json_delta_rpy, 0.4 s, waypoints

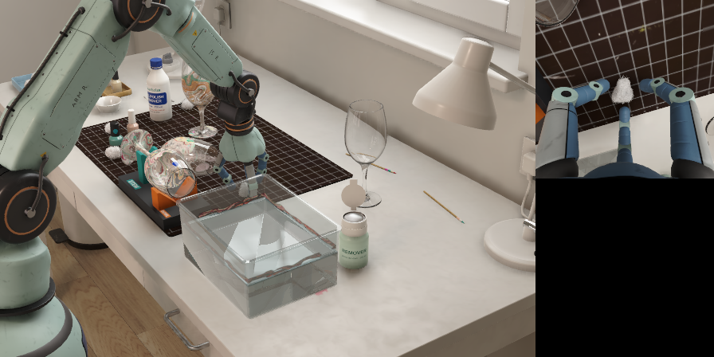R 493 180 27, 14 13 -98, 72 -70 1, 50, tips 0 -33 147, 29 16 147, -28 16 147. Base. Camera -274 -1229 878, 45 77 -46, 86 -52 -3

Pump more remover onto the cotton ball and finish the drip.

{"arm": {"position": {"x": 0.0, "y": 0.0, "z": -0.2}, "grip": 0.30, "thumb": {"thumb_x": 0.0, "thumb_y": 6.2, "thumb_z": 0.1}, "index": {"index_x": -4.9, "index_y": -3.0, "index_z": 0.2}, "middle": {"middle_x": 4.9, "middle_y": -1.9, "middle_z": 0.0}}, "base": {"forward": -0.1, "left": -0.1, "turn_left": 0.0}}
